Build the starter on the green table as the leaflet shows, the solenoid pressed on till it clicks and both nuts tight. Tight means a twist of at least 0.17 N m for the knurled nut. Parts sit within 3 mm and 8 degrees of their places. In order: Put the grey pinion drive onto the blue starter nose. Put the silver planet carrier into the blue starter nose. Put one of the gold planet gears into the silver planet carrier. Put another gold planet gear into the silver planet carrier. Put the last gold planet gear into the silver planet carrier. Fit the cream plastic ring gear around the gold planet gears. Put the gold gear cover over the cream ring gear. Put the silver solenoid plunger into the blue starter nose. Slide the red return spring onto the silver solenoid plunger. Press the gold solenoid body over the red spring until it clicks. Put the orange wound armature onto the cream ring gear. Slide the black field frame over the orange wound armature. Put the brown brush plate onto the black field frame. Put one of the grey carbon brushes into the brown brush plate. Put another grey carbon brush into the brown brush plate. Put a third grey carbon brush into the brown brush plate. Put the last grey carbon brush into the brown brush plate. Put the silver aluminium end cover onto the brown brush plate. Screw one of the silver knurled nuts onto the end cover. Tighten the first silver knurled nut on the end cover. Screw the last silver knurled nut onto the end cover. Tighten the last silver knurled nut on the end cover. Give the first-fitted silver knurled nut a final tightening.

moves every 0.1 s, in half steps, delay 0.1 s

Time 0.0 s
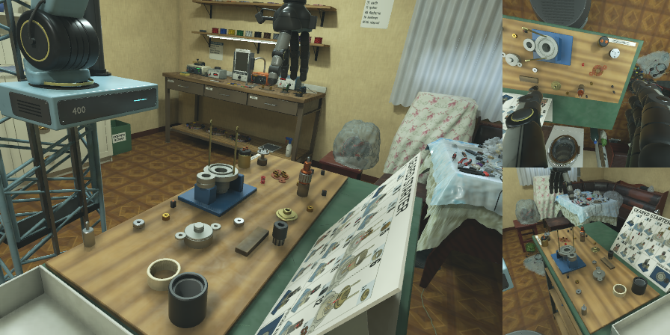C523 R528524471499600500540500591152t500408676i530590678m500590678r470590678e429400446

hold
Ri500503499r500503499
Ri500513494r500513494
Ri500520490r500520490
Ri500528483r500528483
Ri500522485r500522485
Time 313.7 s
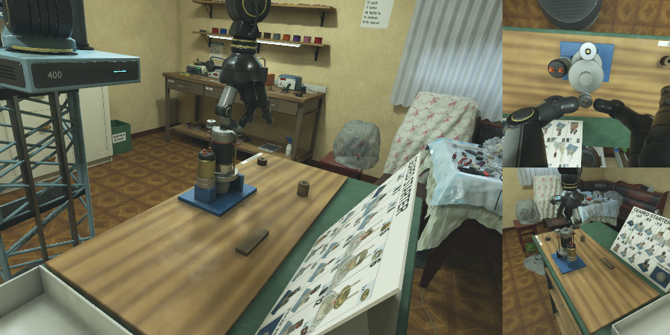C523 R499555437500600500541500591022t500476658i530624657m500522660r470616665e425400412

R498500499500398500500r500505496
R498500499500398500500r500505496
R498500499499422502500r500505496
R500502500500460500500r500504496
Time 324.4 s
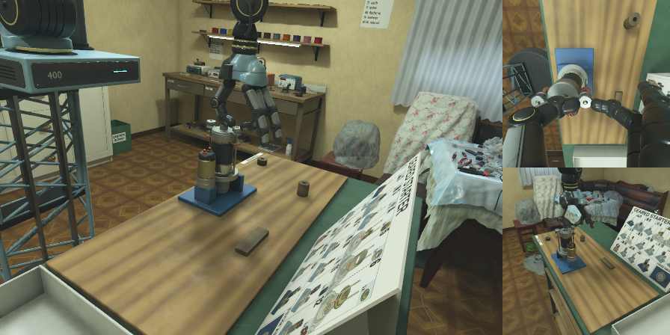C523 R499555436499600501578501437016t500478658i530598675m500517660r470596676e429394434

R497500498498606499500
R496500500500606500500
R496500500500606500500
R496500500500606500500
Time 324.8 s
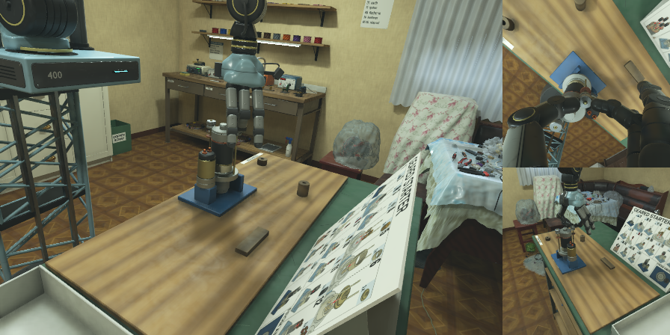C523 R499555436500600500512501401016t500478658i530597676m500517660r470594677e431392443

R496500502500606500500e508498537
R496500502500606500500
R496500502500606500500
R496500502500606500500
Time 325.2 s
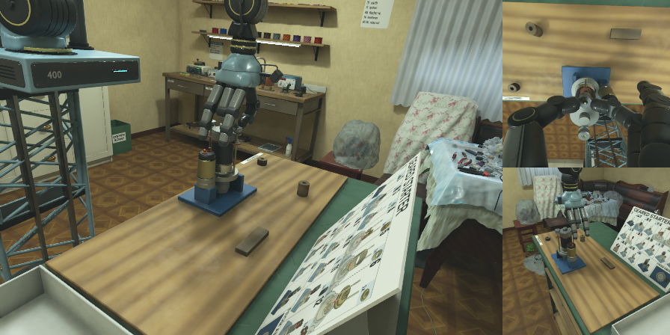C523 R498555436500600500440500420016t500478658i530597676m500517660r470594677e433392452

R498500503500606500500
R498500503500606500500
R498500503500598500500
R498500503500564500500
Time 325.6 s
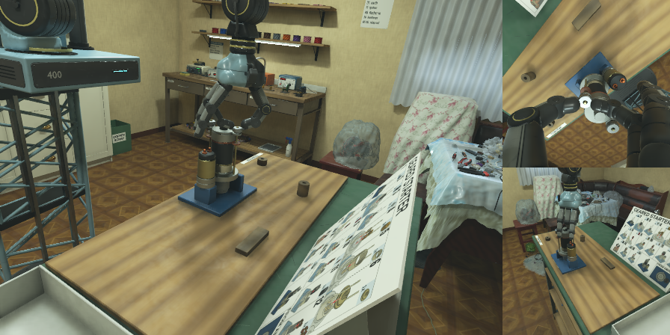C523 R498555436500600500401500483016t500478658i530597676m500517660r470594677e434392461

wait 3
Rt500503499m500496498
Rt500500501m500499500
Rt500499500m500501500
hold
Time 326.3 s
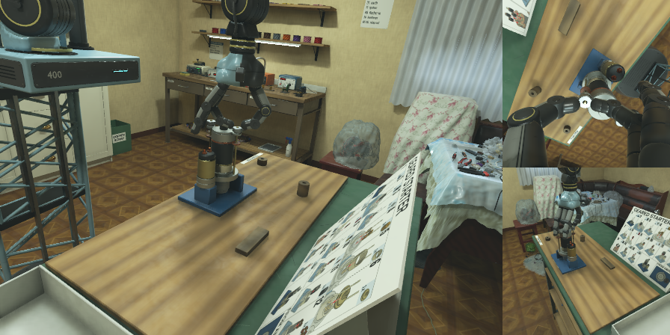C523 R498555436500600500400500503016t500478658i530597676m500517660r470594677e435393465

Rt500498499m500502500
Rt500497500i500505497m500504500r500506497
Rt500496500i500515491m500506500r500517491
Rt500498500i500516490r500517491
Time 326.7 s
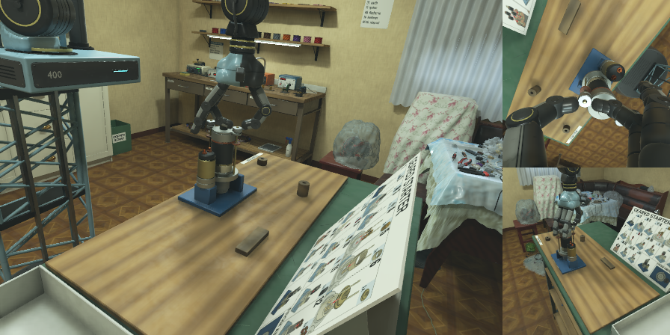C523 R498555436500600500400500502021t500475658i530599674m500520660r470597675e435393465

Ri500516489r500516490
Ri500514489r500513490
R500500500500492500500i500511492r500511491
R500500500500476500500i500507494r500509493
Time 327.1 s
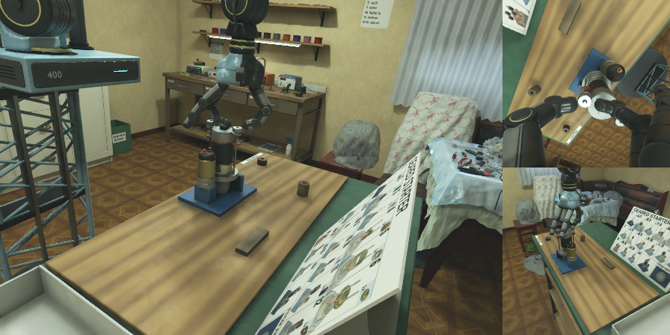C523 R498555436500600500400500502027t500474658i530619661m500524661r470617663e435393465

R501498498500458500500e496498476
R501498498500444500500r500503498
R501500498500432500500i500503497
R500500500500424500500i500503497
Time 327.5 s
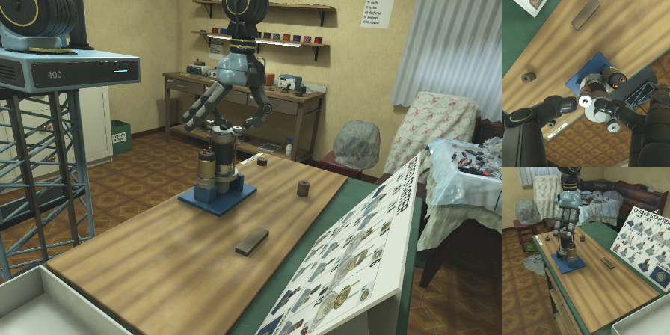C523 R498555436500600500405500470027t500474658i530619662m500524661r470625657e434392461

R500500500499420502500i500503497r500501499
R501498498500420500500
R501500498500420500500i500506494
R501500498500420500500e491498460
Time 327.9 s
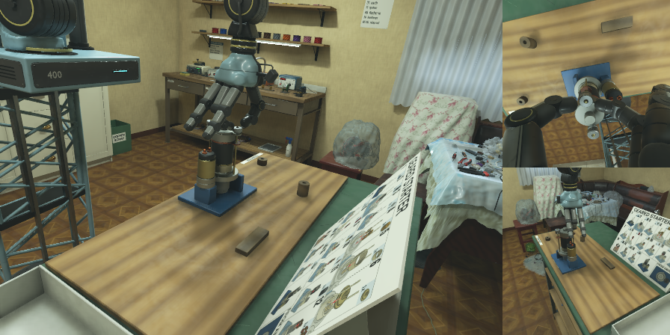C523 R498555436500600500436500423027t500474658i530617663m500524661r470623658e433392455

R500500500500418500500
R500498500500418500500
R498500499500420500500
R500500500500422500500
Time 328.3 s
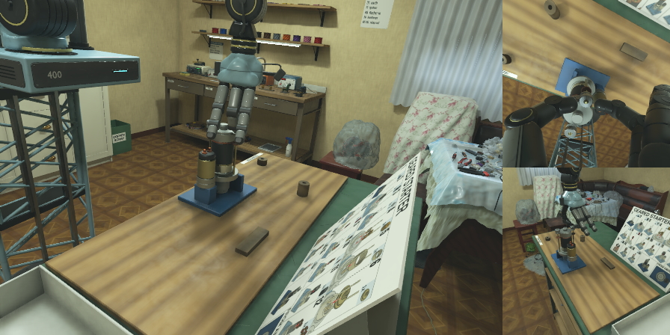C523 R498555436500600500490500400027t500474658i530619662m500524661r470623658e432392448

R500500500500428500500
R500500500500440500500
R498504499500460500500
R501512498502480501500
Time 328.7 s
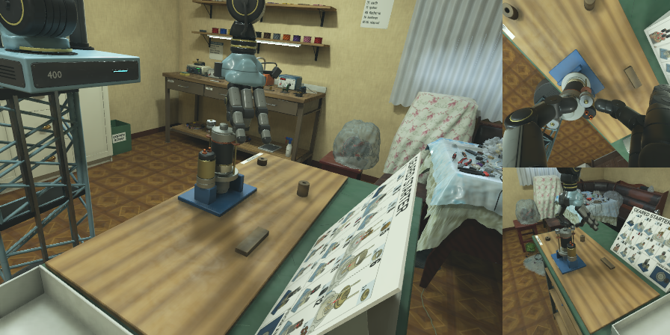C523 R498555436500600500537500407027t500474658i530619662m500524661r470623658e430392443

R501516498502492501500
R501514498
R500506500
R500502500
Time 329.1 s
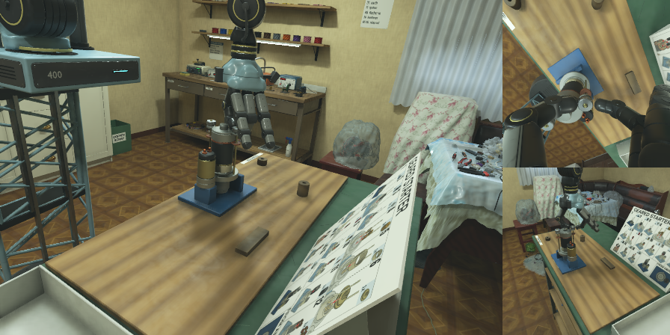C523 R499558436500600500543501410027t500474658i530619662m500524661r470623658e432394440

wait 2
Rt500502500m500498499
Rt500505500m500494499
hold
Rt500499500m500495500
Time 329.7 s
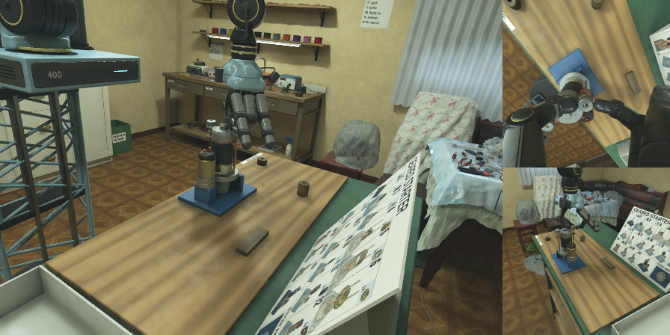C523 R499558436500600501543501410022t500476658i530619662m500521660r470623658e432394440

Rt500501499i500505495m500496498r500501499
Rt500506497i500502498m500489494r500498502
Rt500512494i500499501m500482489r500494505
Rt500513494i500495504m500481489r500491507
R500500500498506499500t500514493i500494504m500480489r500491507
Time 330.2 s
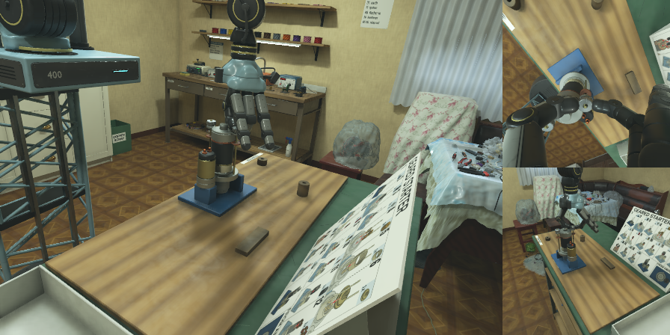C523 R499558436500600501543501410018t500477657i530616664m500518659r470616664e433394440

R498498499498536499500t500513494i500494504r500494505
R498498499500568500500i500494504r500497502
R498498499500586500500i500492505e506498529
R498498499500590500500r500498501
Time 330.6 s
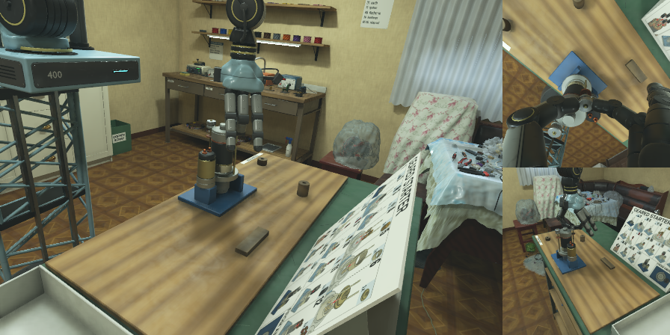C523 R499558436500600500512500401018t500477657i530609669m500518659r470609670e433394444

R497498501500590500500r500497502
R497500501500582500500i500496502r500497502
R498498499500552500500r500496502
R498498499500520500500i500497502r500499501
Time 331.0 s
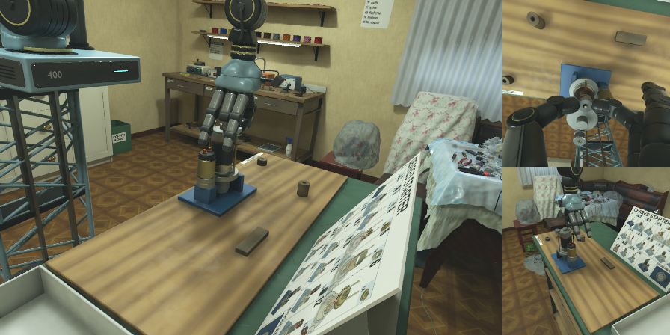C523 R498558436499600500454500411017t500477657i530602673m500518659r470606671e435393450

Ri500497502r500499500
Ri500497501r500499501
R498498499500504500500i500500499r500502499
R497500501501534498500i500500499
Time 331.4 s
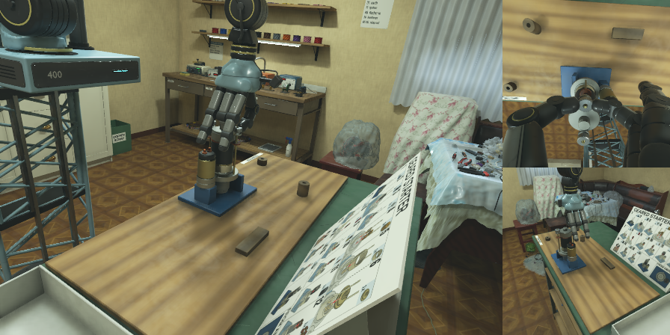C523 R498558436499600500450500414017t500477657i530598675m500518659r470602674e435393452

R497500501501568498500i500497501
R497498501500586500500
R497498501500588500500
R499498502500588500500
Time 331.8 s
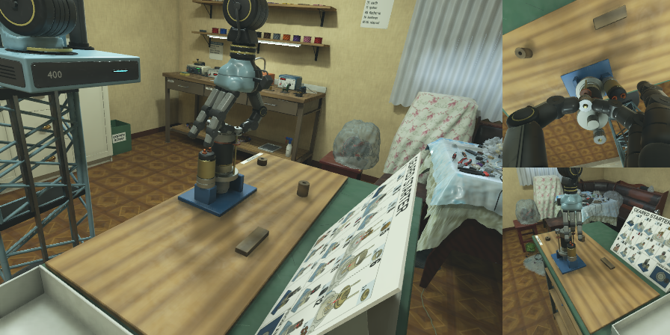C523 R498558436500600500416500446017t500477657i530596675m500518659r470606672e436394456

R499498502500584500500
R499500502500554500500
hold
hold
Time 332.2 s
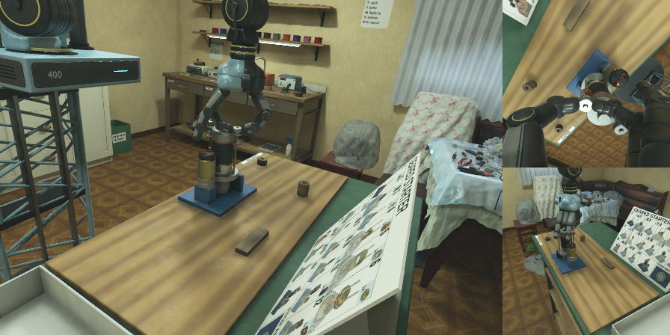C523 R498558436500600500400500491017t500477657i530596676m500518659r470606672e437394464

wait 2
R497498501i500499501m500481491
Rt500506497i500499500m500491496r500501499
R497496501t500500499i500500499m500499500r500501500
R497498501t500499500i500501500m500500499
R499500502i500501500m500500499r500501499
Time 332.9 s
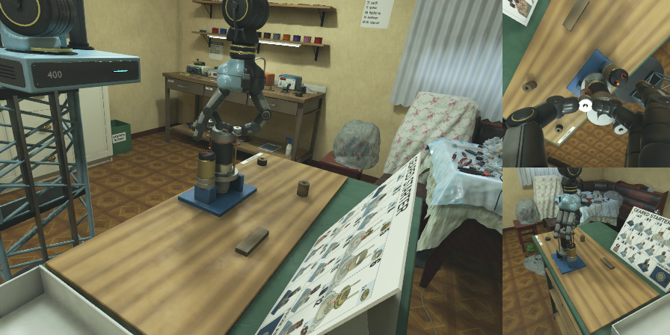C523 R498558436500600500400500491019t500476658i530594676m500519660r470605672e437394464

Rt500500499m500501499
R500500500500494500500t500499500m500501500r500499501
R498500499500458500500t500498500m500502500r500498502e493498477
R499500497498418499500t500498500m500502500r500499501
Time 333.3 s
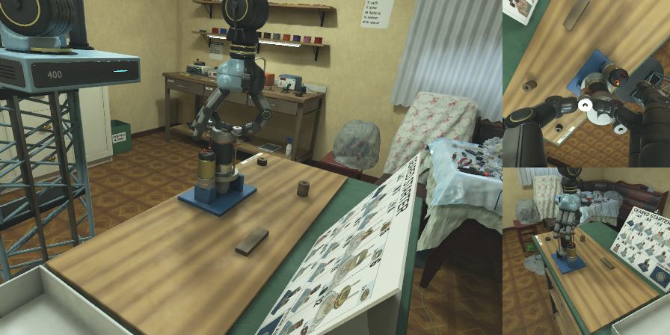C523 R498558436500600500401500489022t500475657i530596676m500520659r470606672e437394464

R500500496498398499500m500501500r500501500
R501498498500394500500
R503500499500394500500i500502499r500502499e492496448
R501500498500392500500t500501500i500515492m500501500r500508494
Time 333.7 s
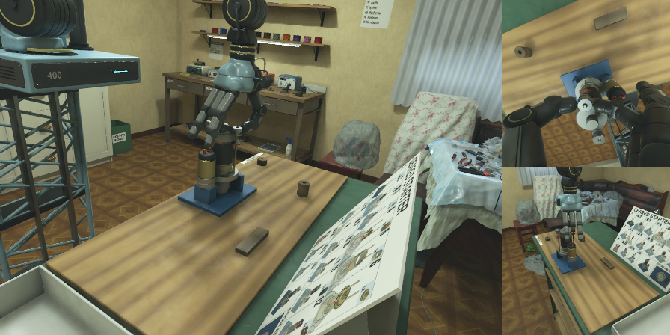C523 R498558436500600500428500431025t500473657i530596676m500522659r470605672e435394456

R501500498500392500500i500517490r500512491
R502498501500394500500i500516490r500512491
R503498499500394500500i500513490m500501501r500511492
R501500498500402500500i500511492r500508494
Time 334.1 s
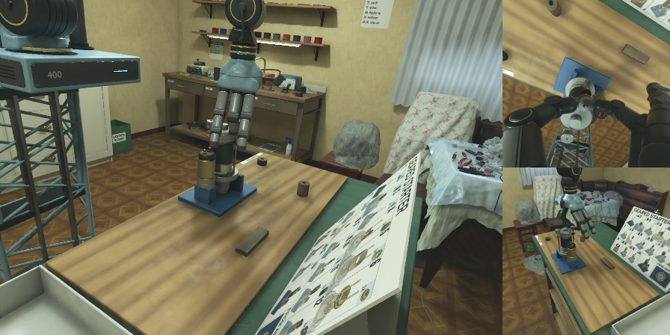C523 R498558436500600500497500400025t500474657i530611667m500522659r470615665e434393446

R501500498500436500500i500508494
R500500500i500505496r500503498
Rt500500501
hold
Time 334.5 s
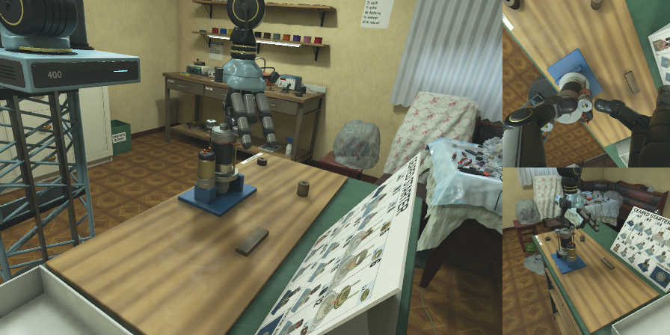C523 R499558436500600500543500410026t500474657i530622659m500523660r470623659e432394441

Rt500502501i500502498m500498500r500501499
Rt500505500m500495500
Ri500501499m500495500
Rt500499500m500495500
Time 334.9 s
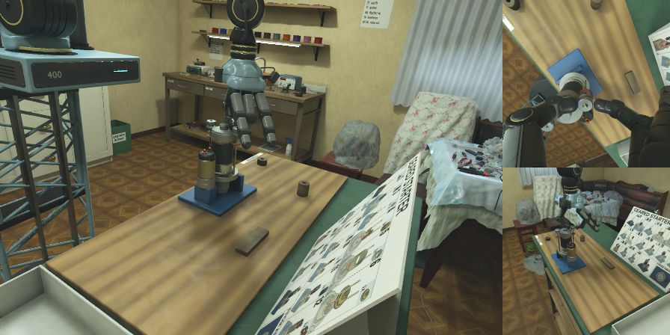C523 R499558436500600500542500409023t500475658i530624657m500521660r470623658e432394441

Rt500501499i500499501m500496498r500501499
Rt500507496i500494505m500488493r500498502
Rt500513494i500493506m500482489r500494505
Rt500514493i500492506m500480488r500491507
R500500500500504500500t500514494i500492506m500480489r500491507
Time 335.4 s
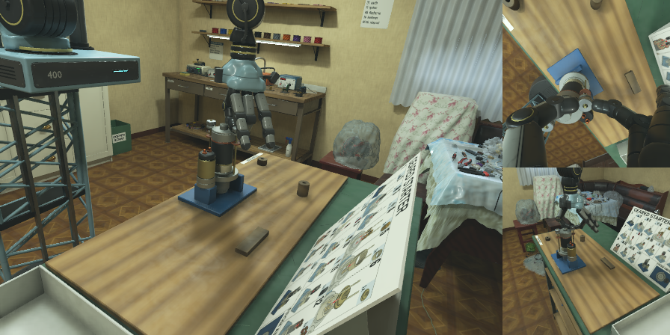C523 R499558436500600500542500409018t500477657i530619661m500518659r470619662e433394441

R500500500500534500500i500492506r500494504
R498498499500568500500i500492505r500497502e504498521
R498498499500586500500i500492505
R498500499500590500500i500492505
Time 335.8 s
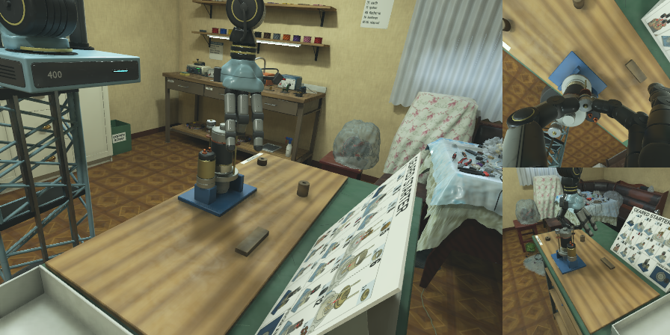C523 R498558436500600500504500400017t500477657i530608669m500518659r470606672e433393445

R497500501500590500500i500492505r500502498
R497498501500584500500i500492505
R498498499500554500500i500492504
hold
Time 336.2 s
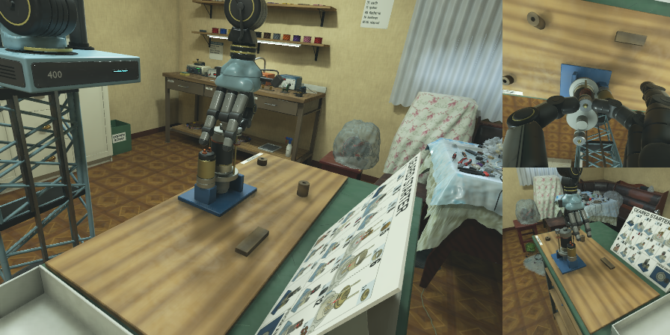C523 R498558436500600500453500411017t500477657i530600674m500518659r470603673e435393451

R500500500
Rt500513493i500497501
R500500500500506500500
R498500499501536498500
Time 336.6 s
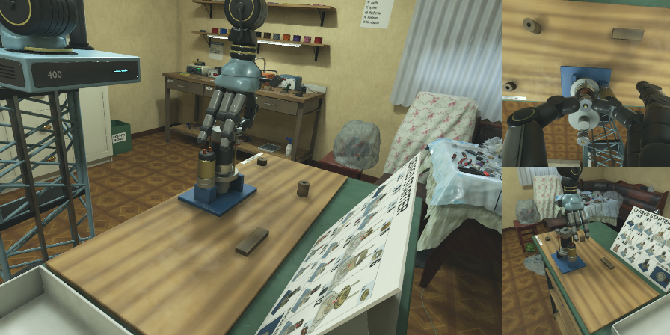C523 R498558436500600500451500413017t500478657i530595676m500518659r470602674e435393452

R497498501501570498500
R497498501500588500500
R497500501500590500500
R499500502500590500500
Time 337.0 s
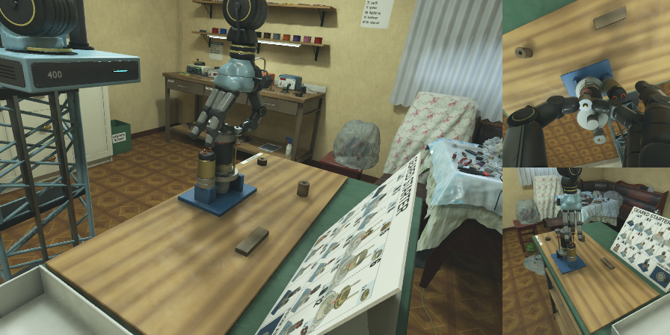C523 R498558436500600500416500446017t500477657i530594676m500518659r470602674e436393457

R499500502500584500500e505504531
R500500500500554500500
R498498499500522500500
hold
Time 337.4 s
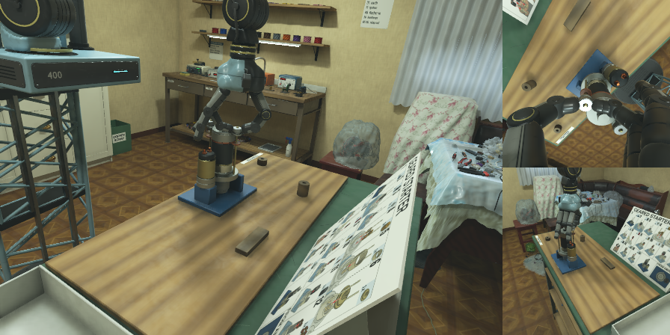C523 R498558436500600500401500490017t500477657i530594676m500518659r470602674e437394463

hold
Rt500510495m500484492r500505497
Rt500503499m500494498r500502499
Rt500499500m500499500r500501500
Rm500501500
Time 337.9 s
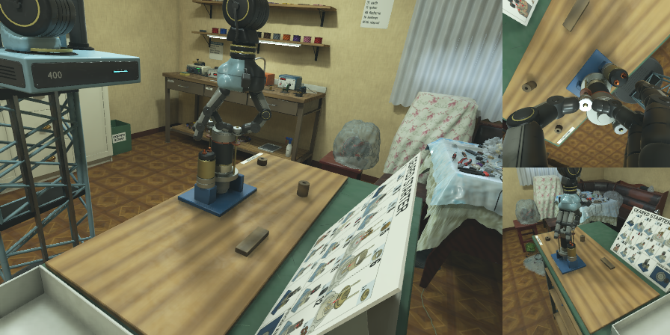C523 R498558436500600500400499490018t500477658i530594676m500518660r470603673e437394463

Rt500500499
R500502500500494500500t500500499m500501499r500498501
R498500499500458500500t500498499i500506497m500503499r500503499
R499500497500420500500m500504500
